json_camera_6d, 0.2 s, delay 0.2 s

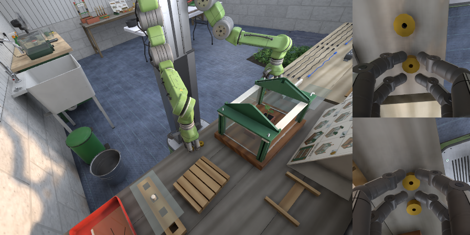R 69 138 767, 17 71 68, -36 -60 71, 11, tips 18 -14 146, 18 13 146, -18 12 146, -18 -13 146. L 572 -193 995, 16 71 68, -50 -54 68, 12, tips 18 15 146, 18 -14 146, -18 -14 146, -18 14 146. Base. Camera 661, -17 -72 -68
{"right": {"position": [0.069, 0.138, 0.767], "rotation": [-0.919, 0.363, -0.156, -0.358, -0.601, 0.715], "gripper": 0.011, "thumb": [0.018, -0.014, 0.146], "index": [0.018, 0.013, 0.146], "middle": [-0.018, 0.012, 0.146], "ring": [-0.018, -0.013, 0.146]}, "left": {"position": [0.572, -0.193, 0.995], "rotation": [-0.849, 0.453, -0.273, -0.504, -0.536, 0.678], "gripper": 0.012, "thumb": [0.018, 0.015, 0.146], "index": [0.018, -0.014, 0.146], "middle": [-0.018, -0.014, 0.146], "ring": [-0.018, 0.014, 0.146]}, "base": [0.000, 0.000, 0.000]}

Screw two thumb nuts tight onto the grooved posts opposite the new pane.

{"right": {"position": [0.071, 0.146, 0.775], "rotation": [-0.919, 0.362, -0.156, -0.358, -0.600, 0.716], "gripper": 0.000, "thumb": [0.018, -0.008, 0.146], "index": [0.018, 0.007, 0.146], "middle": [-0.018, 0.006, 0.146], "ring": [-0.018, -0.007, 0.146]}, "left": {"position": [0.575, -0.186, 1.001], "rotation": [-0.849, 0.455, -0.271, -0.503, -0.534, 0.680], "gripper": 0.001, "thumb": [0.018, 0.008, 0.146], "index": [0.018, -0.007, 0.147], "middle": [-0.018, -0.008, 0.146], "ring": [-0.018, 0.007, 0.146]}, "base": [0.000, 0.000, 0.000]}
